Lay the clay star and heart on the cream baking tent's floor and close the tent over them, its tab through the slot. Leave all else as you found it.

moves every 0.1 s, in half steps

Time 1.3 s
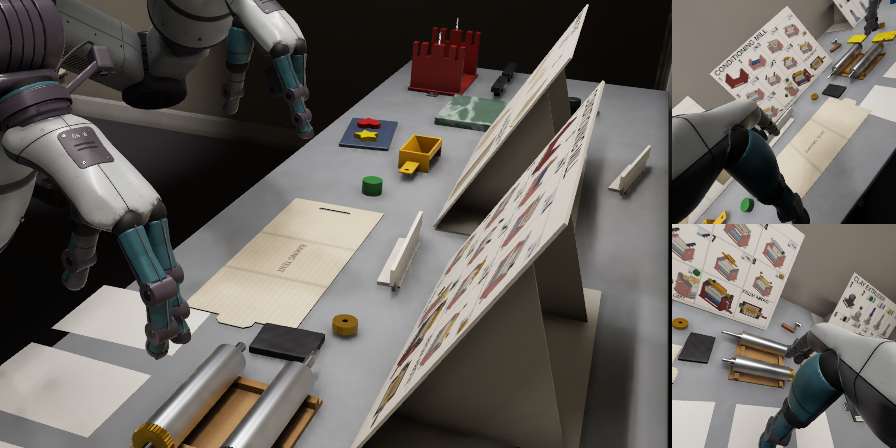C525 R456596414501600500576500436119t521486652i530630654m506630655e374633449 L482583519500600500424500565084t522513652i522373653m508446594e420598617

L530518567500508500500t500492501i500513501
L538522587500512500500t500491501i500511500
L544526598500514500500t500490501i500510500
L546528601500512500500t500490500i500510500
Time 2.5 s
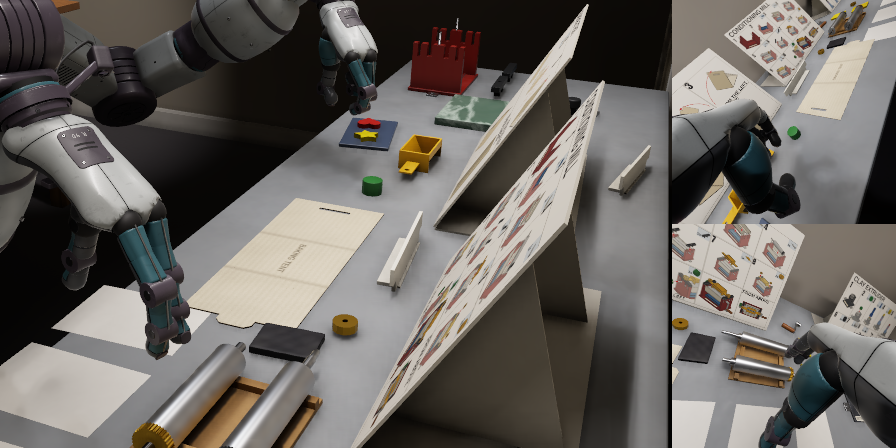C525 R456596414501600500576500436119t521486652i530630654m506630655e374633449 L509599580500600499446501584029t524477635i525408635m508446593e406605619

L546528601502512500500t499498501i500503499m500500498
L546528601502512500500t500498498i500499500m500500499
L543530592502510498500i500499500
L537532581504508499500m500500501
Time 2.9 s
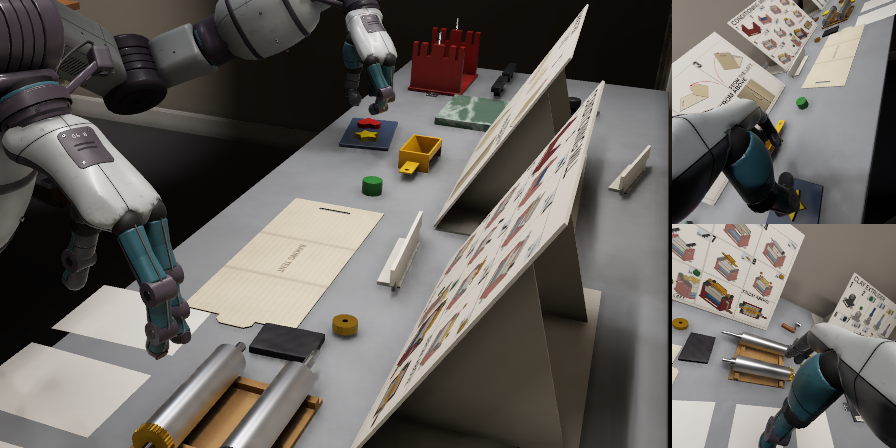C525 R456596414501600500576500436119t521486652i530630654m506630655e374633449 L519606601500600498454501589028t524475634i525408635m508446592e410600621

L529526561504506499500
L521520541
L510510520
hold
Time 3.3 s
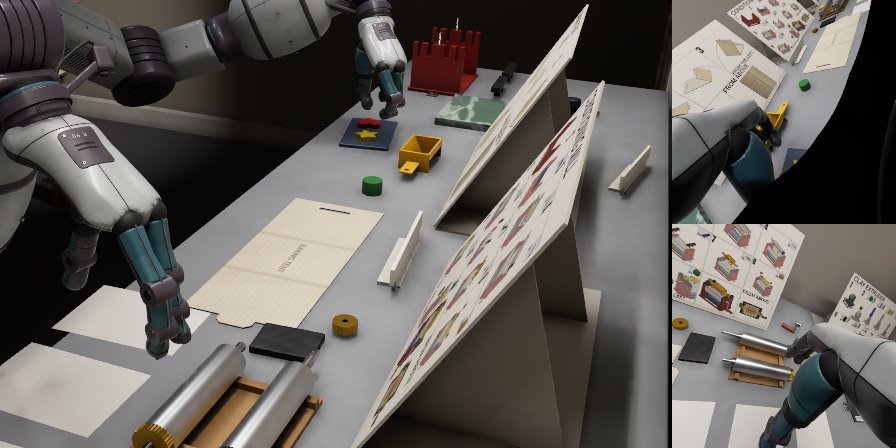C525 R456596414501600500576500436119t521486652i530630654m506630655e374633449 L523610611500600499456501590028t524475634i525408635m508446593e413597621

hold
hold
L500500502500494500500
L499500504500486500500
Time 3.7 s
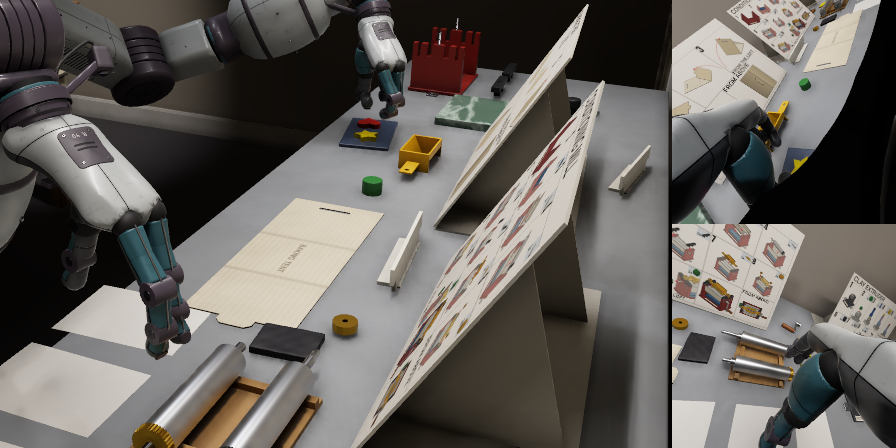C525 R456596414501600500576500436119t521486652i530630654m506630655e374633449 L523610611500600500454500589028t524475634i525408635m508446593e413597621

L499500504500476500500
L499500504500468500500
L499498506500466500500
L499500506500464500500
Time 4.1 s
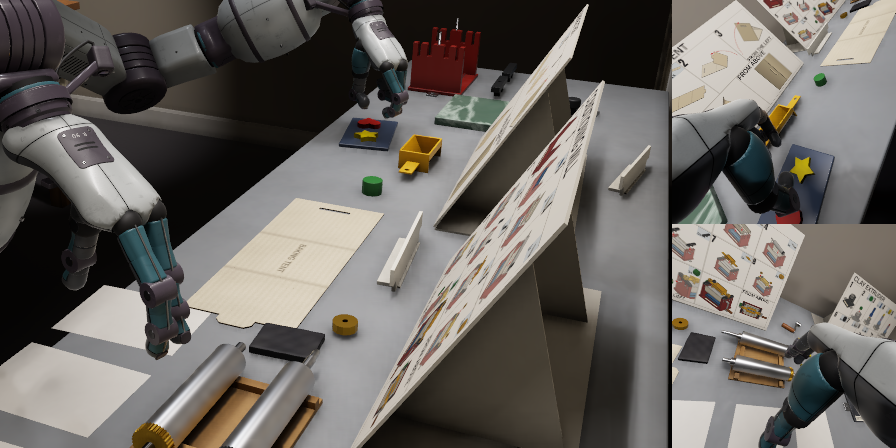C525 R456596414501600500576500436119t521486652i530630654m506630655e374633449 L523610612500600500437500577028t524475634i525408635m508446593e409601621

L499500506500464498500
L499500506500464498500
L499500506500466500500
L499500506500470500500
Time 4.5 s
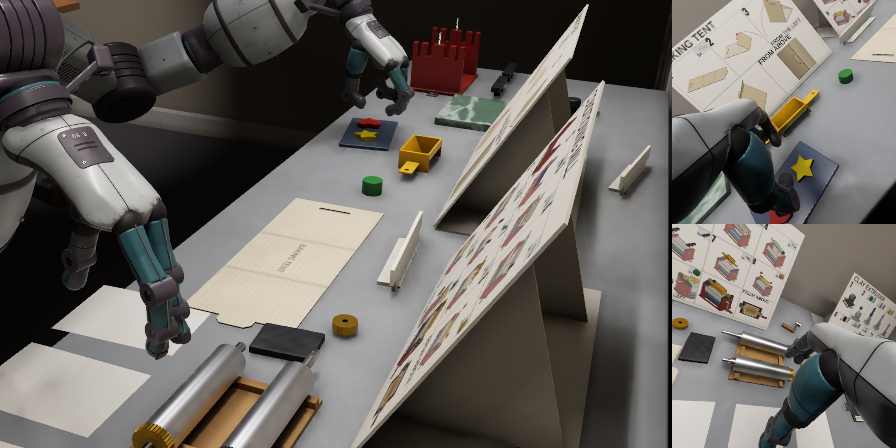C525 R456596414501600500576500436119t521486652i530630654m506630655e374633449 L523610613500600500419500558028t524475634i525408635m508446593e404605620

L499500506500476500500
L499500504500484498500
L500500502502492498500
hold
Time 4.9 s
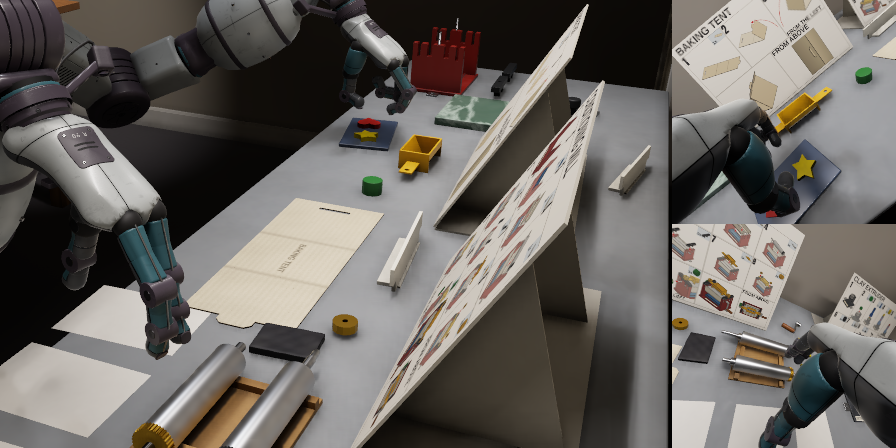C525 R456596414501600500576500436119t521486652i530630654m506630655e374633449 L523610614500600500412500547028t524475634i525408635m508446593e402607620

L500500498500500500500
hold
L500504500
L496516497
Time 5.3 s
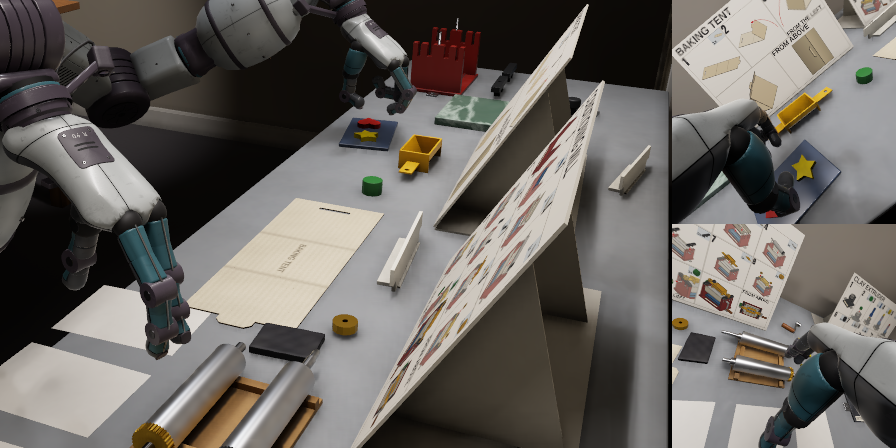C525 R456596414501600500576500436119t521486652i530630654m506630655e374633449 L523610614500600500412500547028t524475634i525408635m508446593e402607620

L496530491
L494542489
L494546489
L495540493
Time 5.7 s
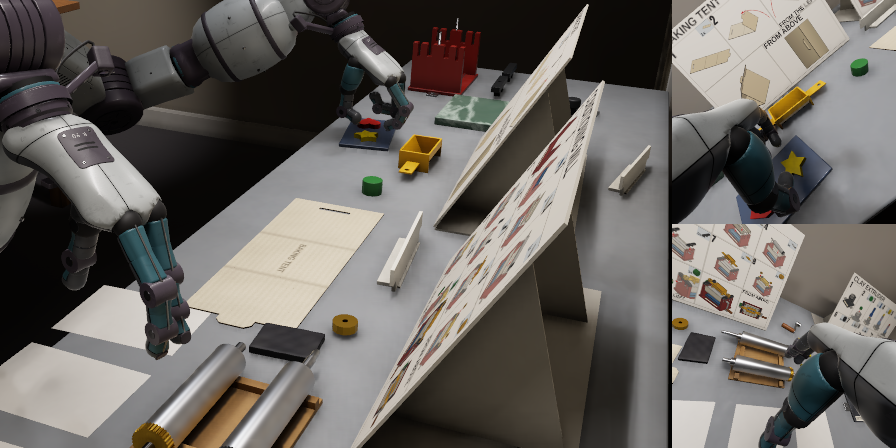C525 R456596414501600500576500436119t521486652i530630654m506630655e374633449 L521618612500600500412500547028t524475634i525408635m508446593e398611618

L497530495
L498520498
L500514500500498502500
hold
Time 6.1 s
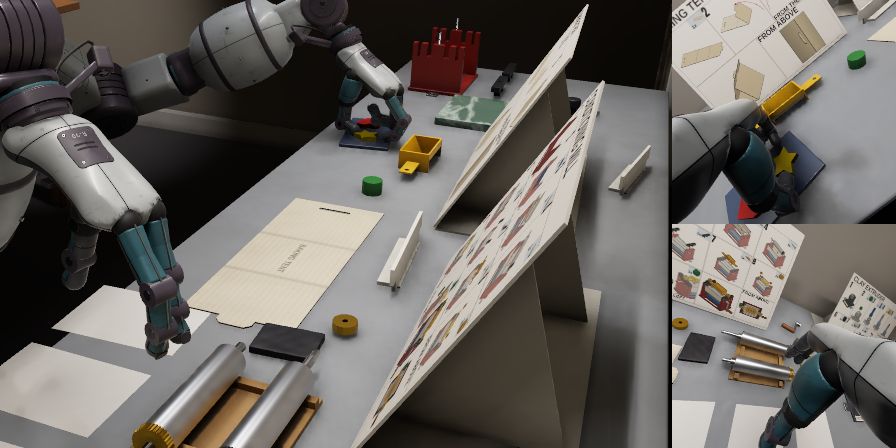C525 R456596414501600500576500436119t521486652i530630654m506630655e374633449 L521622611500600500411500546028t524475634i525409634m508446593e397612617

L500508500
L500508500500500500500t500501499
hold
Lt501498500i500501502
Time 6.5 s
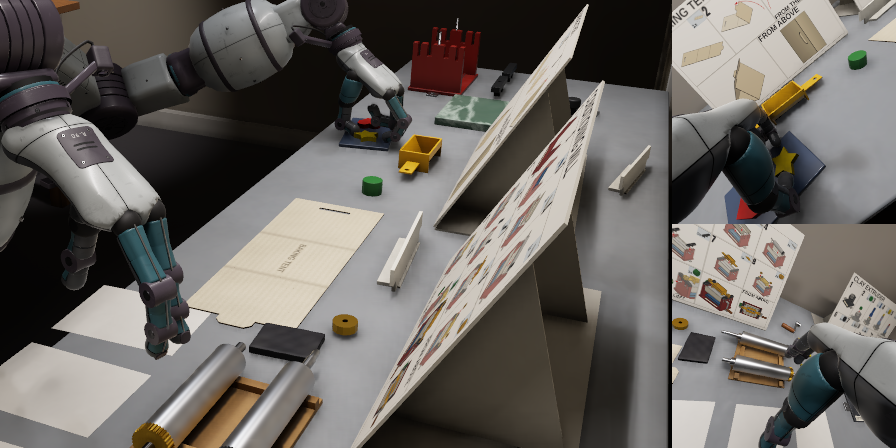C525 R456596414501600500576500436119t521486652i530630654m506630655e374633449 L521623611500600500411500546028t524476633i525409634m508446593e397612617

L498506502t500496500i500504501
L498504502t500495500
Lt500496500i501504501
Lt500497500i500504501
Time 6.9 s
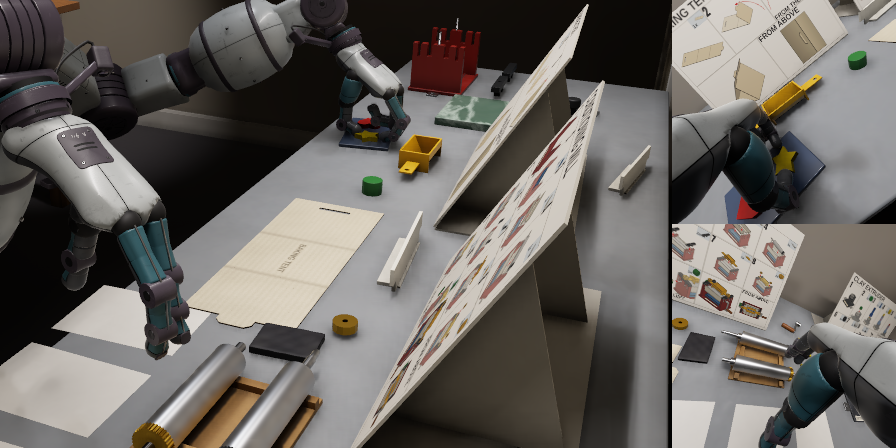C525 R456596414501600500576500436119t521486652i530630654m506630655e374633449 L521622611500600500411500546021t524471633i525413634m508446593e397613617

Lt500498500i500504501
L500504502t500498500i500504500
Lt500497500i501505500
Lt500497500
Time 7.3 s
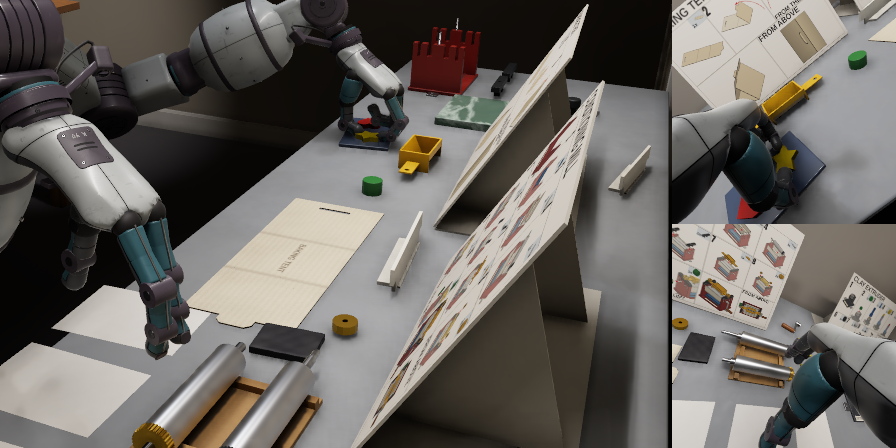C525 R456596414501600500576500436119t521486652i530630654m506630655e374633449 L521622611500600500411500546016t524468633i526418635m508446593e397612617

Lt500497500i501504501
Lt500497500i500504501
Lt500497500i500504501
Lt500501500i499500500
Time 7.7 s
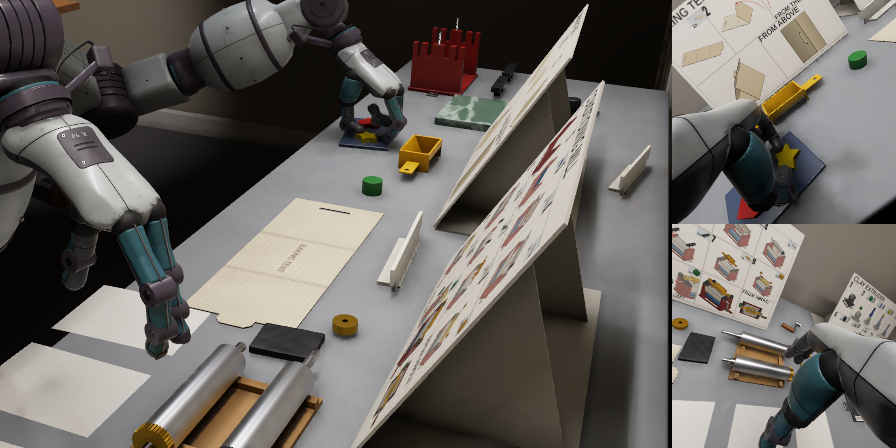C525 R456596414501600500576500436119t521486652i530630654m506630655e374633449 L521622611500600500411500546011t524465634i526422635m508446593e397612617

Lt500499499i500501499m500500497
L500504500t500498499i500502499m500501496
L500502500t500496499i500503500m500500496
Lm500500496
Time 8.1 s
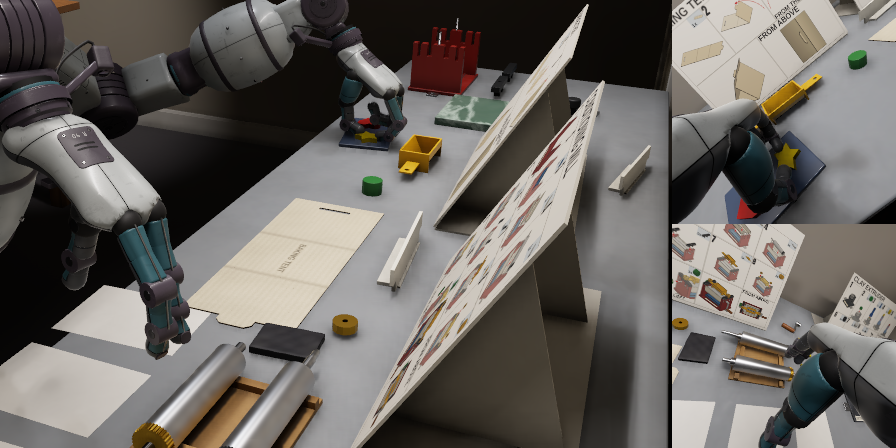C525 R456596414501600500576500436119t521486652i530630654m506630655e374633449 L521622611500600500411500546010t524465633i526422635m508446589e397612617

Lm501500496
Li500504499m501500496
Lt500496499m500500496
L498496500
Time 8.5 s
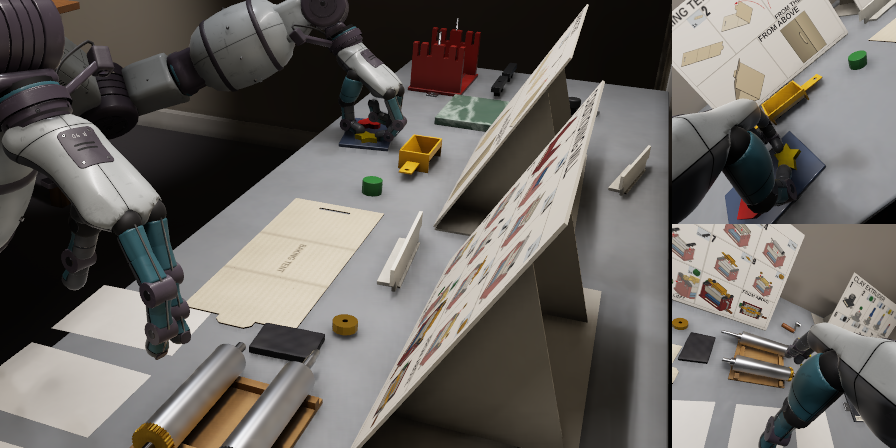C525 R456596414501600500576500436119t521486652i530630654m506630655e374633449 L521622611500600500411500546010t524465633i526422635m509446584e397612617

L498486498m500499497
L496464487
L492444470500502500500
L484432446
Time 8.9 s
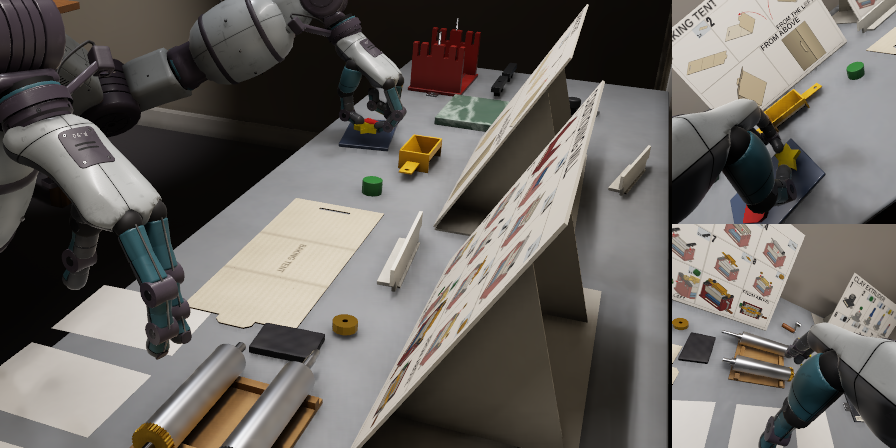C525 R456596414501600500576500436119t521486652i530630654m506630655e374633449 L520616608500600500411500546011t524465634i526423635m509445581e398611618

L478432424500504500500
L473450409500506502500
L471474399498506502500
L468490394498506502500
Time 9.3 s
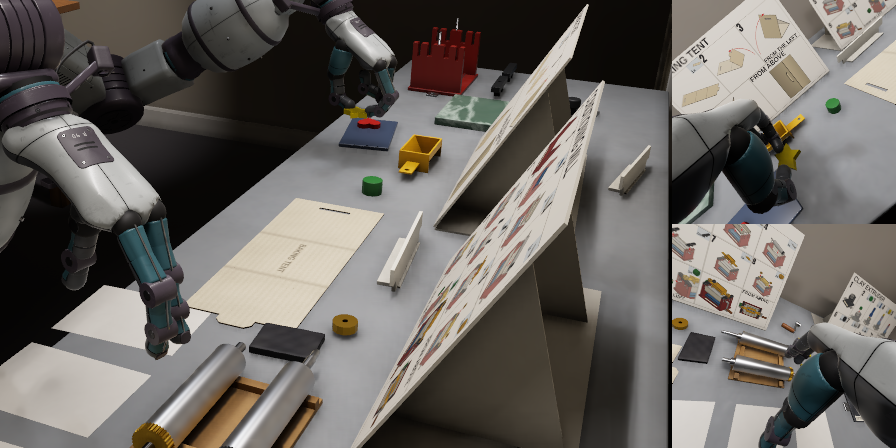C525 R456596414501600500576500436119t521486652i530630654m506630655e374633449 L515605590500600500413500549011t524465634i526423635m509445581e399610618

L468498392498508500500
L468500392498508500500
L468500392498508502500
L468500392498508502500
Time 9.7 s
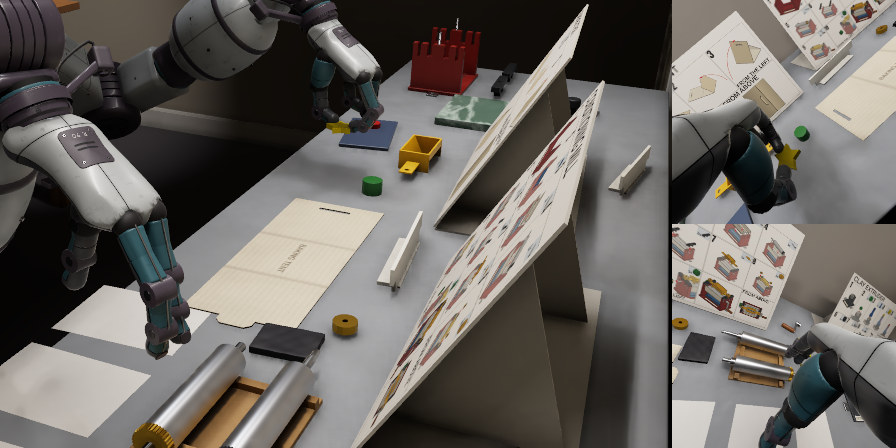C525 R456596414501600500576500436119t521486652i530630654m506630655e374633449 L508605567500600500416500554011t524465634i526423635m509445581e399612617

L468500392498508500500
L468500392498506500500
L468500392498506502500e527502487
L468500394498508502500e533500486
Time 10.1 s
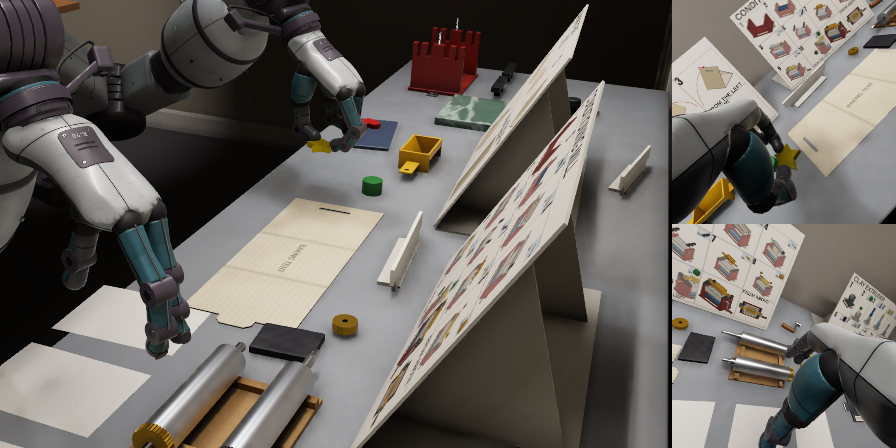C525 R456596414501600500576500436119t521486652i530630654m506630655e374633449 L501605544500600500418500558011t524465634i526423635m509445581e404612615

L468498392498508500500
L468498392498508500500
L468500394498508500500
L468504394498508502500
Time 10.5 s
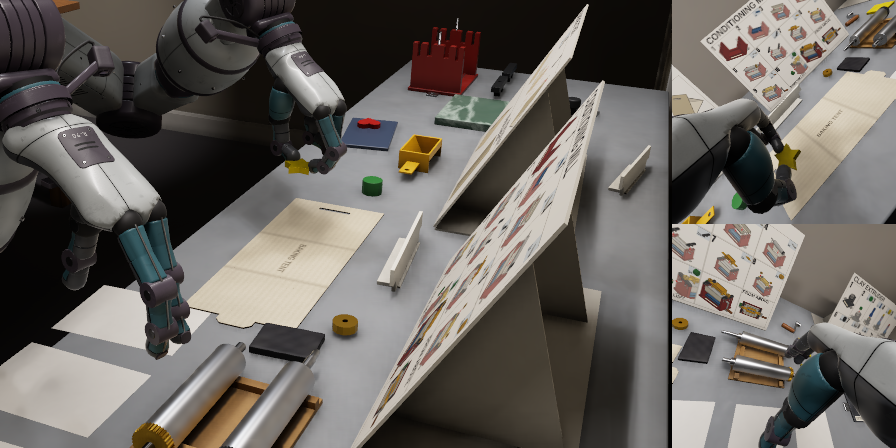C525 R456596414501600500576500436119t521486652i530630654m506630655e374633449 L494604521500600501422500562011t524465634i526423635m509445581e413610613

L468508394498506502500
L470518403498506500500
L475528418498504500500
L481530439
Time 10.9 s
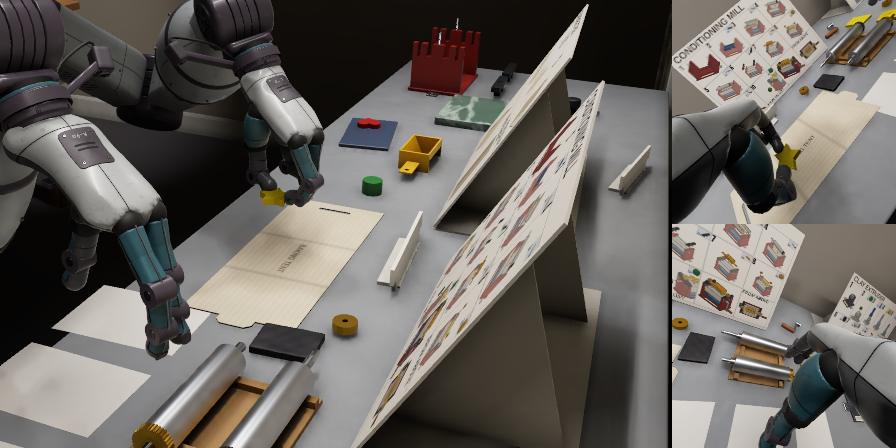C525 R456596414501600500576500436119t521486652i530630654m506630655e374633449 L488608501500600501424499565011t524465634i526423635m509445581e424605610

L488522459
L494512478498502500500
hold
hold
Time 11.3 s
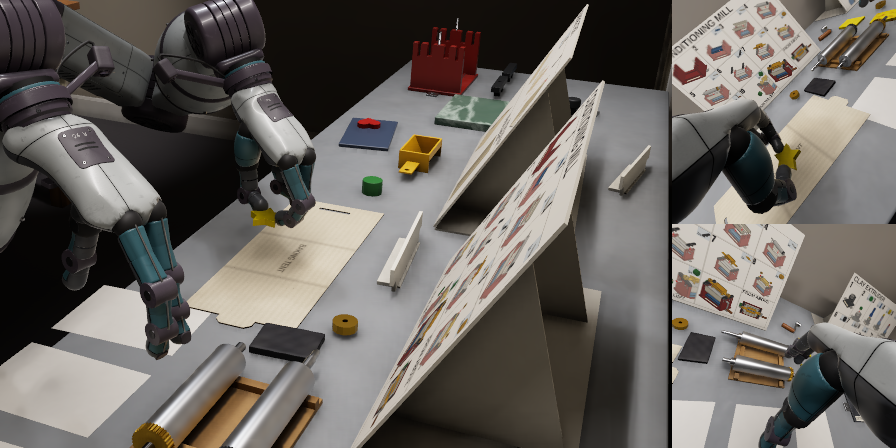C525 R456596414501600500576500436119t521486652i530630654m506630655e374633449 L486611495500600501425500566011t524465634i526423635m509445581e426605608

hold
L504516501498500500500
L504532501
L504542501
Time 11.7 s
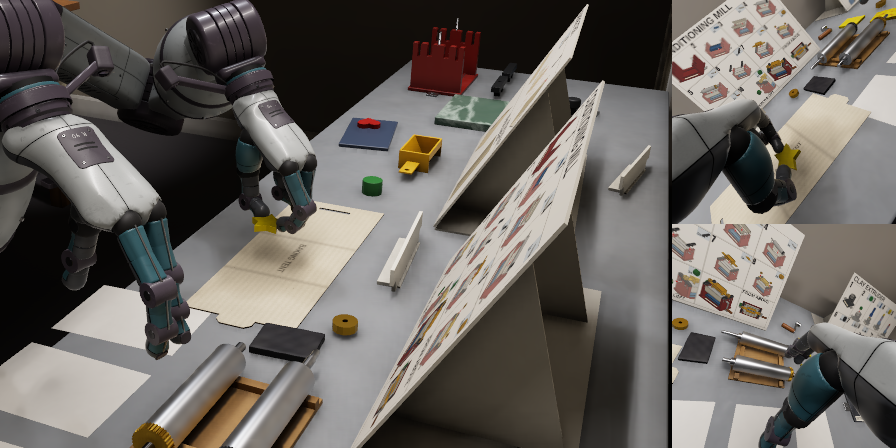C525 R456596414501600500576500436119t521486652i530630654m506630655e374633449 L487615495500600500425500566011t524465634i526423635m509445581e424607608

L504542501e474524497
L504536501
L500528500
L500518500
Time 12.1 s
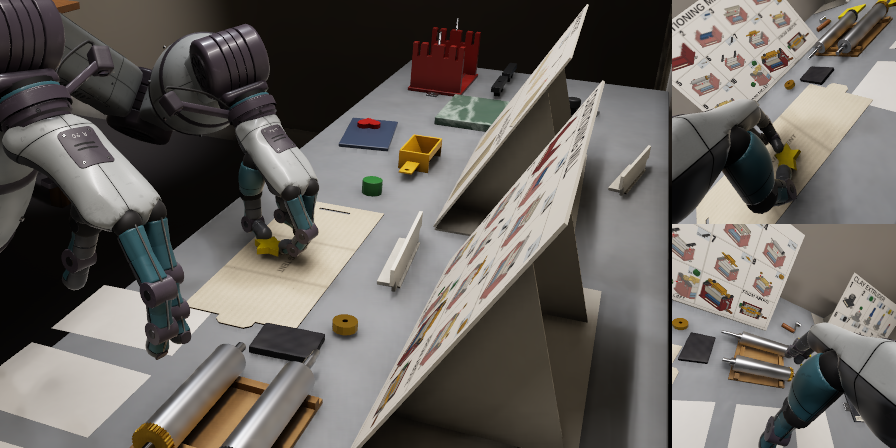C525 R456596414501600500576500436119t521486652i530630654m506630655e374633449 L487622495500600500425500566011t524465634i526423635m509445581e419611608

L500512500
L500506500
hold
hold
Lt500498499i500502499
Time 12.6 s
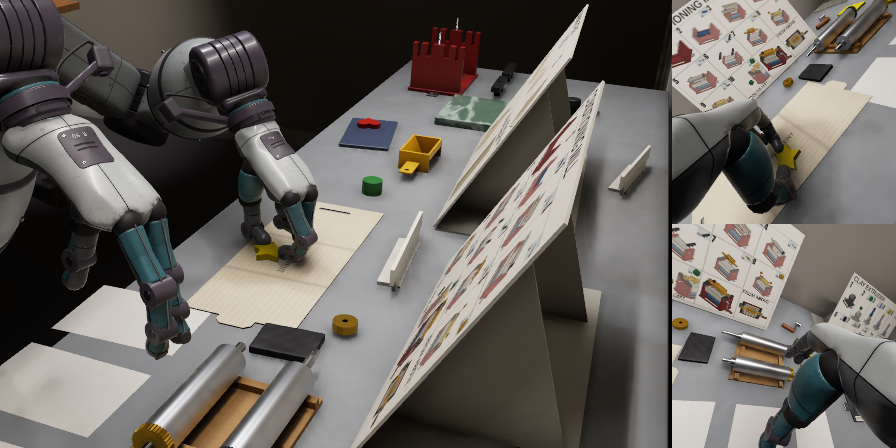C525 R456596414501600500576500436119t521486652i530630654m506630655e374633449 L487624495500600500425500566011t524465634i526423635m509445581e418612608

L500500500t500500501i500501500
L500498500t500501500i500499500
L500496500t500501500
L502494500t500501500i500498500
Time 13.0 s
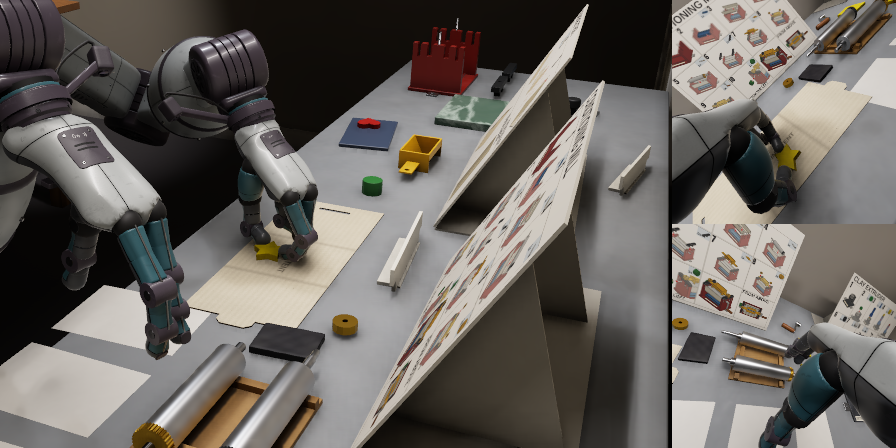C525 R456596414501600500576500436119t521486652i530630654m506630655e374633449 L487623495500600500425500566012t524466634i526421635m509445581e419611608

L502488502t500502500
L504468513500498500500t500505500i499495500m500500501
L505446525500494500500t500507500i499491500m500501506
L509432547500490500500t500509501i498489499m500500507
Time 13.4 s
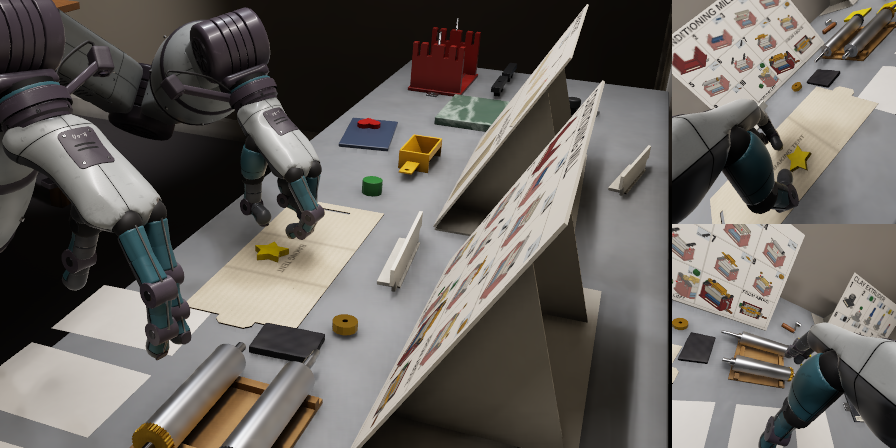C525 R456596414501600500576500436119t521486652i530630654m506630655e374633449 L488615499500600499423501563022t524472634i525414635m509446585e420609609

L516432566500484500500t500506500m500500507
L520446585500478502500t500502499i499496500m500500506
L522466596502472502500i500498500
L523484602502468500500
